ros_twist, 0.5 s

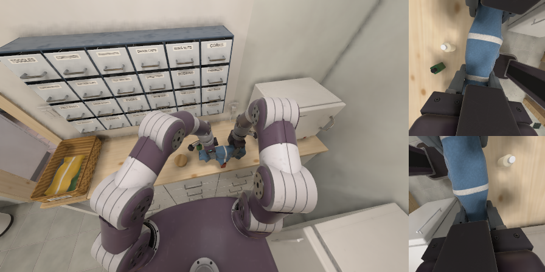R 400 -261 169, 0 7 -100, 100 -1 0, 44. L 401 -139 171, -1 -24 -97, -100 0 1, 48. Base. Head -11 52. Camera 17 -16 829, 61 -12 -78, -20 -98 0

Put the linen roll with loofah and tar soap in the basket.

right_twist: {linear: {x: 0.001, y: -0.001, z: 0.000}, angular: {x: 0.00, y: 0.00, z: 0.00}}
right_gripper: {position: 0.041}
left_twist: {linear: {x: 0.001, y: -0.001, z: 0.000}, angular: {x: 0.00, y: 0.00, z: 0.00}}
left_gripper: {position: 0.045}
cmd_vel: {linear: {x: -0.002, y: 0.007}, angular: {z: 0.000}}
head: {pan: 0.00, tilt: 0.00}
